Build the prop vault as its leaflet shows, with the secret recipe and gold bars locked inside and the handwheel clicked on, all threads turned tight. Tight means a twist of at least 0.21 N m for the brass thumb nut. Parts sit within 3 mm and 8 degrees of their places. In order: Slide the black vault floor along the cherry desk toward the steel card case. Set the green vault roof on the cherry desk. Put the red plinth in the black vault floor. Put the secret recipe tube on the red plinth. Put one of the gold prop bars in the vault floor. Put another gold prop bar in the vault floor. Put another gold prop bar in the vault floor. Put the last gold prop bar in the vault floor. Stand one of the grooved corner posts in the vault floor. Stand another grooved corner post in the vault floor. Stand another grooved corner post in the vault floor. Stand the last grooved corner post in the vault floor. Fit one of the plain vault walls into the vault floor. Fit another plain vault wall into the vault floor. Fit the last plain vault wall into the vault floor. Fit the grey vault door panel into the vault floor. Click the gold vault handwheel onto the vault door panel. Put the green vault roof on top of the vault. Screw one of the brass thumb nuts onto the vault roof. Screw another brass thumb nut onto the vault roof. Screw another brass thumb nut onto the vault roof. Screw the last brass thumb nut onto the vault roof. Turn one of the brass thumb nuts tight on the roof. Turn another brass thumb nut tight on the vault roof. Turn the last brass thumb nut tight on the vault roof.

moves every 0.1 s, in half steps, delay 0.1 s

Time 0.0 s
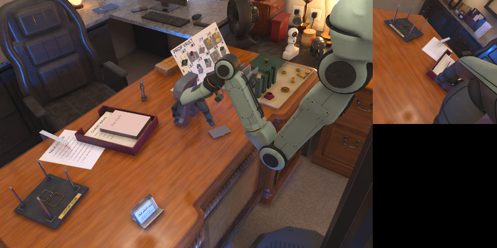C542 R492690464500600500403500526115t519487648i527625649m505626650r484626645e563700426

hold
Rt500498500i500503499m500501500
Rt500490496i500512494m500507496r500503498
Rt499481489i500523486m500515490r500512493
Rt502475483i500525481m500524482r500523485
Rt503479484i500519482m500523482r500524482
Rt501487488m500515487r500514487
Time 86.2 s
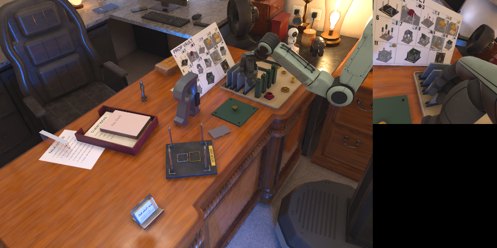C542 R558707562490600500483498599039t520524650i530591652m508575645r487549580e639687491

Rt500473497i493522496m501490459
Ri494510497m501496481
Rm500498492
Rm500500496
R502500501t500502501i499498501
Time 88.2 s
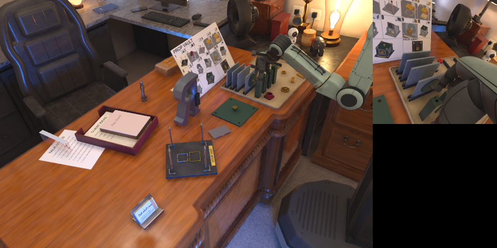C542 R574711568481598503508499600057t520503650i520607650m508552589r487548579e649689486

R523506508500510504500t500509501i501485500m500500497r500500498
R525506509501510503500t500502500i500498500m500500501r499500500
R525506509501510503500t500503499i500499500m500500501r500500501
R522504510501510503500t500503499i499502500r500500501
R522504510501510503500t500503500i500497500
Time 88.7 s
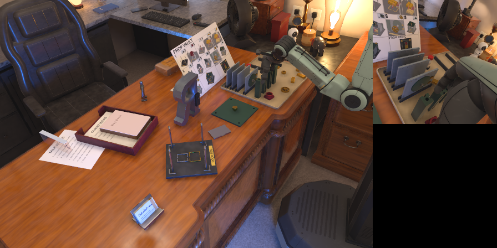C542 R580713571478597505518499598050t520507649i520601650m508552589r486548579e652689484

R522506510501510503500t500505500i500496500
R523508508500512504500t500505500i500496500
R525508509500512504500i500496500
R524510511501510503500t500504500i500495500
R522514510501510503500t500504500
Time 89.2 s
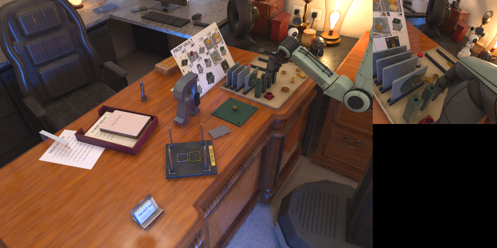C542 R587714573475597507528500596042t520513649i520596650m508553590r487548580e654689482

R523522508503510504500t500504500i500496500
R521534507503510504500t500504500i500496500
R519546508501508503500t500504500
R513560505t500504500
R506568501500502500500t500505499i500493499m500500499r500500499
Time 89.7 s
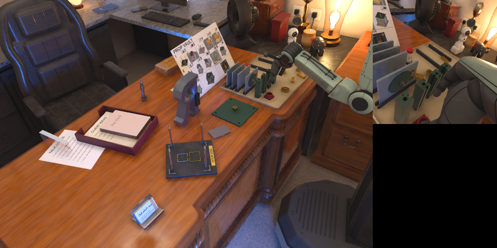C542 R592722576473596510536500593033t520519649i520590650m508553590r487548580e657689478

R502556501t501510498i501489498m500500496r500500496
R500536500t500499500i500501500m500500501r500500501
R500516500t499498501m500500502r500500501
Rt499496501i499507501
R500500500
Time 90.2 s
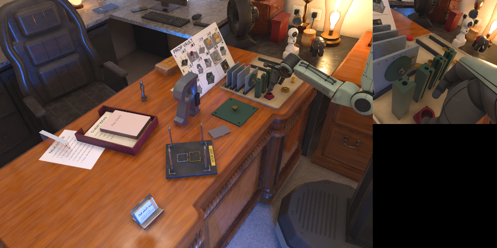C542 R593734576473596510537500593027t520523648i520587650m508552589r487548579e659689477

hold
R501502498
R499514497
R499528497502500501500
R501538498
R500540500
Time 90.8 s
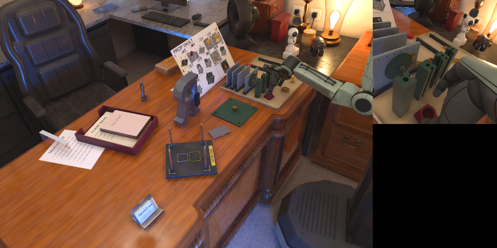C542 R593737576472596511537500593029t519523649i520590650m508552590r487548579e659689476

R500532500
R500522500
hold
R500502500
hold
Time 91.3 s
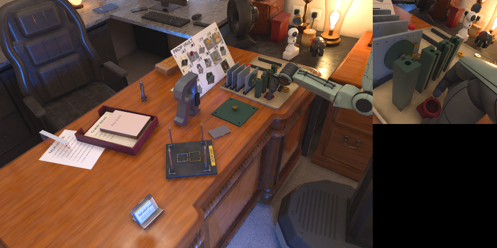C542 R593745576472595511537500593029t519523649i520590650m508552590r487548579e660689476

Rt500505500i500496500
Rt500506500i500495500
Rt500506500i500495500
Rt500505500i500495500
Rt500504500i500495500
Rt500504500i500494500
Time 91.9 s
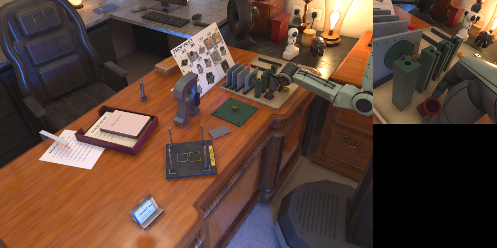C542 R593745576472595511537500593021t520528649i520585650m508552590r487548579e660689476

Rt499500500i501494500
Rt500501500i500498500
Rt500505499i501495499m500500499
Rt501510498i501492498m500500496r500500497
R498502499t500512497i501489497r500500496
Rt501511497m500500496
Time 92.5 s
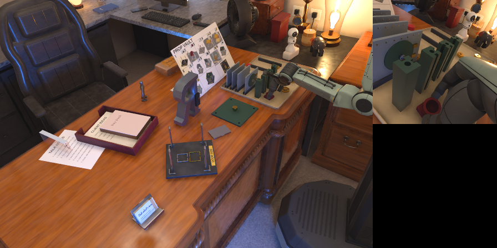C542 R593745576472595511537500593018t520530649i520581650m508553589r487548579e660689476

Rt501512497i502488497m500500496r500500497
Rt501511498i502488497m500500496r500500497
Rm500500496r500500497
Rm500500496r500501497
Rm500500496r500501497
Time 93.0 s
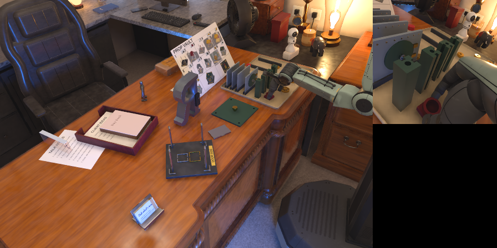C542 R593745576472595511537500593017t519531649i520581650m508553582r487548573e660689476

R500494500
R500478500m500501497r500501497
R500460500t501508499i500492499
R500444500t501505499i500495499m500501499r500502499
R500428500m500500502r500501501
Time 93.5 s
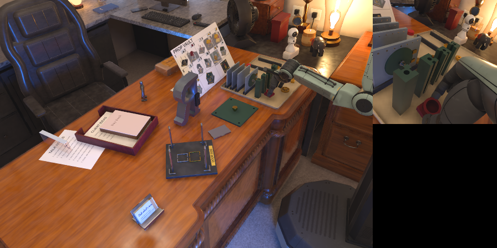C542 R593739576472595511537500593017t519531649i520581650m508554577r487550569e660689476

R499410502t501506499i501494499r500500502
R495400497t501507499i501493499
R486398488498498499500t501508498i501492498r499500500
R474404477498494499500t501509498i501490498m500500499r500501498
R461420467500490500500t501510498i501489497m500500498
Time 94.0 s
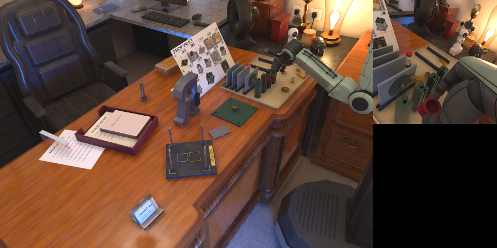C542 R591713574472595511536500593017t520531649i520581650m508553579r486551570e657689479

R447440455500488500500t501511498i502489497
R434458442498484499500r500500499
R425476432498482499500m500501499
R423490429500482500500
R421498428500480500500
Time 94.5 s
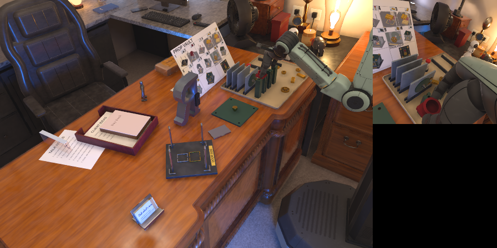C542 R575701559471596508523499597018t520531649i520581650m508554576r486551568e652689483

R418498429497480501500
R418500429497480501500
R419502427497480501500
R419500427499480502500
R419500427499480502500
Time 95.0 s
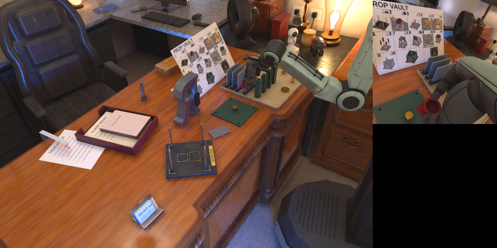C542 R555701542471596503508499600018t520531649i520581650m508554576r486551568e645688485

R419500427497480501500
R419500427497480501500
R419500427499482502500
R421500428499482502500
R420500430499480502500
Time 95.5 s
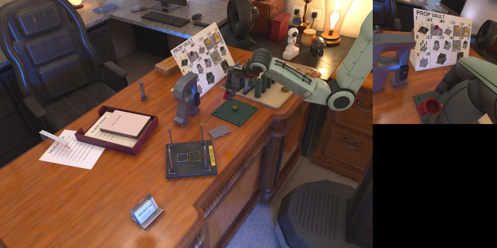C542 R530701520471596498489499599018t520531649i520581650m508554576r486551568e633686484

R420500430499480502500
R420500430499480502500
R421498428499482502500
R419498427499482502500
R419500427498480499500
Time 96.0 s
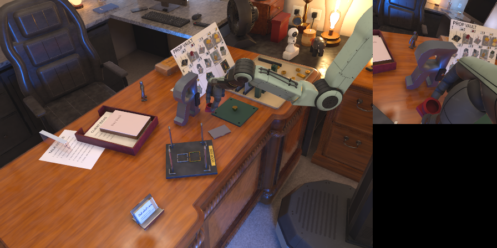C542 R508701500471596493471499596018t520531649i520581650m508554576r486551568e618682480

R421502428500480500500
R422504430499482502500
R423514431499482502500
R429530434499482502500
R439550444499486502500
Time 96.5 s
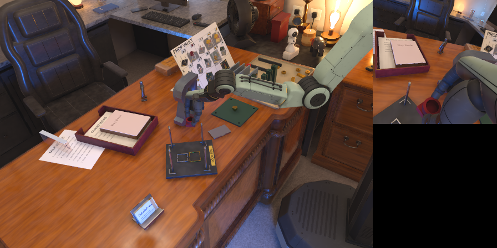C542 R489702483474596488457499590018t520531649i520581650m508554576r486551568e602674474

R452568458499488502500
R468584471498492504500
R483598484498496504500
R492600493
R498590499
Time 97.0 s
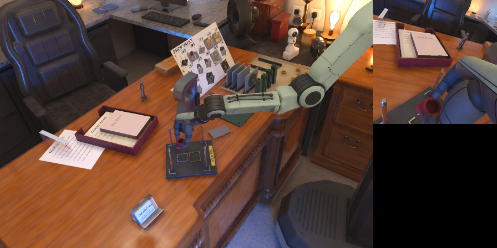C542 R477725472475596485448500586018t520531649i520581650m508554576r486551568e596670471

R502572501
R502550501
R502528501
R502510501
Rt502510498i501491498
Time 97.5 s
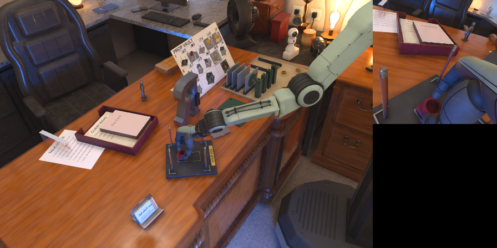C542 R477739472474595485448500585018t520531649i520581650m508554576r486551568e594668471

Rt502506499i500494499
Rt502505499i500495499m500499502r500499502
R499502502501500498500t501506499m500499503
R499506502504498497500m500499503r500499503
R499506502504498497500t500506499m500499503
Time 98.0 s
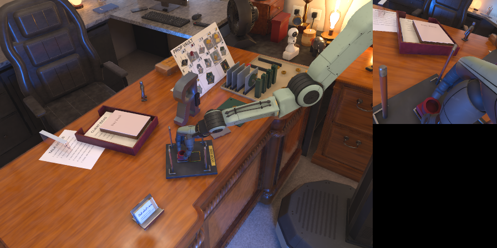C542 R477740472475596485448499585018t521530649i520581650m508553578r486550569e594668471

R500508500
R500508500
R500508500
R500508500t500506499i501494499r500500501
Rt500507499i501493499m500501499r500501500
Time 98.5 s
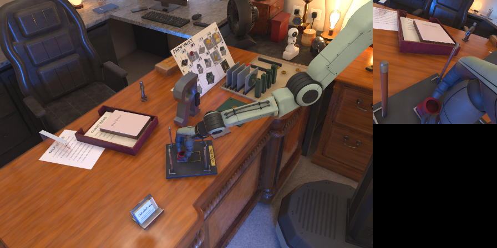C542 R477741472475596486447499585017t521530649i520581650m508552580r486550571e592667470

Rt500508498i501492498m500501498r500500499
R501508498t500509498i501491498m500501497r500501497
Rt500510498i502489498
R501502498t500511498i502488498m500500498r500501498
R501496498t500510498
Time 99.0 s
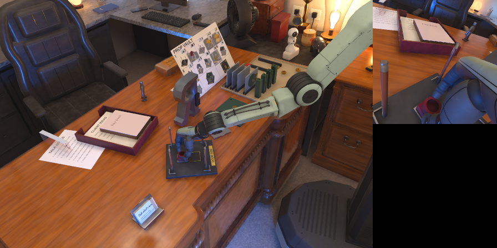C542 R477741472476596486447499585017t521531648i520582650m508554577r486551569e592667470

R501488498r500500499
R500480500i501488497m500501499
R500482500500498500500
R501492503500496500500
R501502503500496500500t500509498i501490497
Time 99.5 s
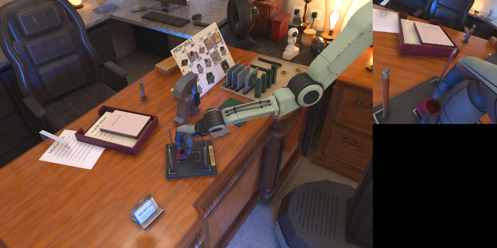C542 R477738472476596486447499585017t520531649i520581650m508554576r486551568e594668471

R499512502t500506499i501493499
R500512500t500505499i501495499m500499502r500500502
R500504500m500499503r500499503
Rm500499504
Rr500499502
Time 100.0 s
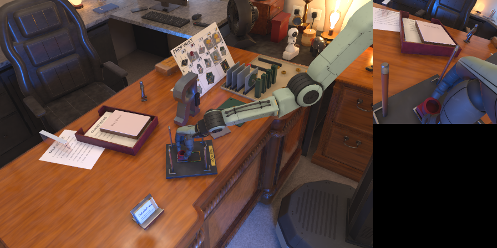C542 R477740472476596486445499584018t520530649i520581650m508554577r486551569e594668471

hold
R500502500
R500506500502502501500
R500508500502504501500
R501510498
R498508499
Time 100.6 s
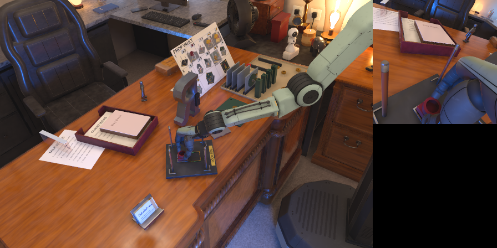C542 R477741472476596487447498585017t520530649i520581650m508553580r486550571e593667470

R500504500
hold
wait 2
Rt500503500i500497500
Rt501500500i500499500
R500500500t500499500i500501500
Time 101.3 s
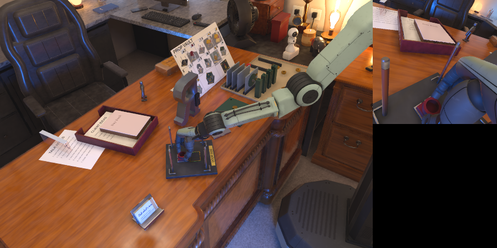C542 R477742472475596487447498585018t520530649i520581650m508553580r486550571e593667470

hold
Rt500499500i500501500
Rt500499500i500501500
Rt500495500i500506500
Rt499493500i499507499m500500503r500499504
Rt499495500i499504499m500499506r500499506
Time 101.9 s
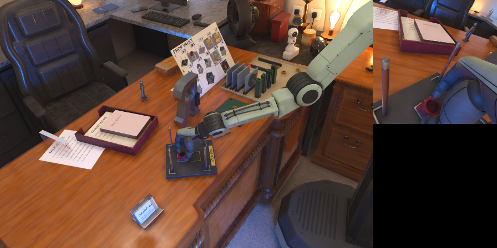C542 R477742472475596487447498585024t520526649i520586651m508553580r486550571e593667470

Rt500499500m500500507r500499506
R500492500i500499500m500500506r500499504
R500480500m500500503r500499503
R500472500t500501500m500500502r500500502
R502468501
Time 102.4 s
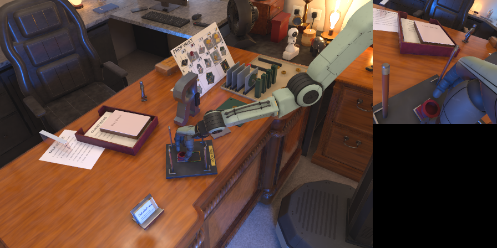C542 R477739472475596487447498585027t520524649i520588650m508553588r487548579e593667470

R504456505
R507436513
R513422527501500498500
R524418545502502496500
R533424561
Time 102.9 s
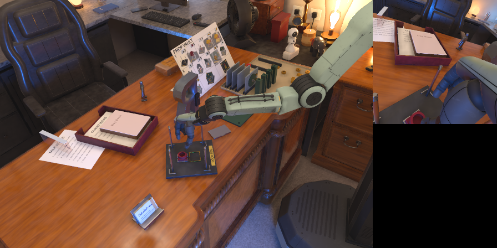C542 R479723476476596488447498585027t520524649i520588650m508553589r486549580e597671472

R542436573500502496500
R547450582503504495500i500499500
R548462587503504495500
R551472591503504495500
R552480594503504495500
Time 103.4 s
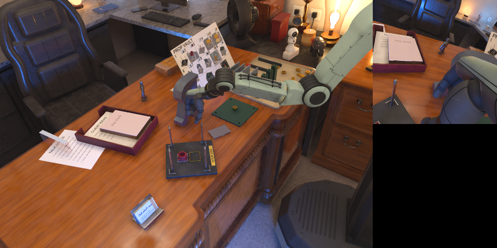C542 R490709495478597489449498586026t520524649i520588650m508553589r486549580e605676479

R552486594503504495500
R553490595503504495500
R553494595503504495500t500501500
R553500595503504495500
R552500594502504496500
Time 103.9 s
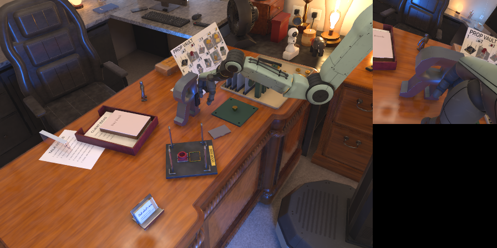C542 R507705523482598492452498588026t520525649i520588650m508553589r486549580e614680488

R553500592503504495500
R553500592503504495500
R553500592503504495500
R553500592503504495500i500499500
R552498594502504496500
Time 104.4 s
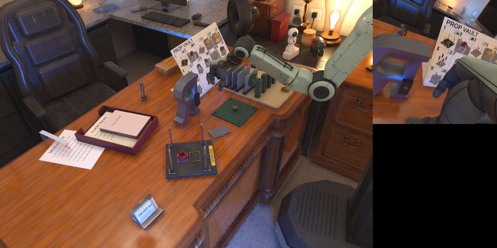C542 R522705548486599494455499589026t520525649i520588650m508553589r486549580e620682495

R553500595502506496500
R554500593503506495500
R553500592503504495500
R553500592503504495500
R554500593503504495500t500502500i500499500
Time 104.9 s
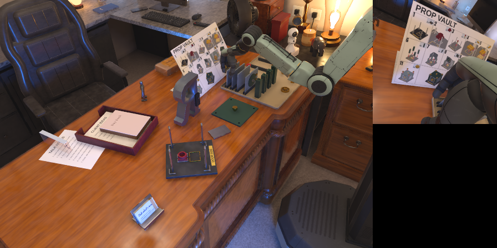C542 R536705571489599496458500591025t520525649i520587650m508553589r486549580e624682503

R553498592503504495500t500506499i500495499m500500499r500500498
R552500594t500501500i500499500m500500501r500499500
R553502592502504496500t500499500r500500501
R553504592503506495500r500500501
R553506592505504496500
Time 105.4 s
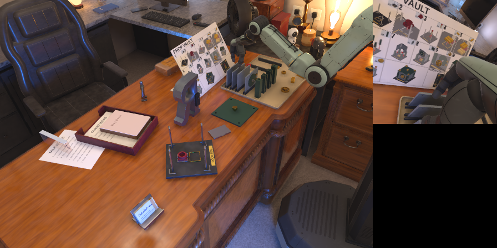C542 R552705600494600497462500592023t520527649i520586650m508552590r486548580e625679514

R553508592505504496500
R553512592503504495500
R551518591502504496500
R550526588502504496500
R545536577505504496500
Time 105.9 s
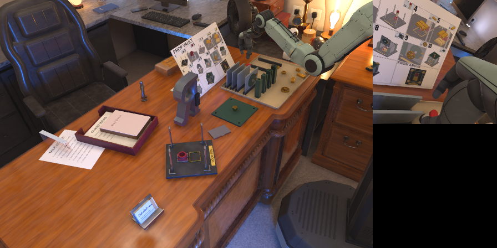C542 R566708622498600498465501594024t520526649i520586650m508553590r486548580e626674527

R534544559504504497500
R520544538
R509536516
R503530504503500499500
R500530500
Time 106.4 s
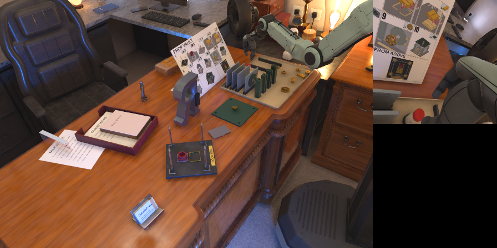C542 R574720637500600499467501594024t520526649i520586650m508553590r486548580e628670534

R498522499
hold
hold
hold
R499514497
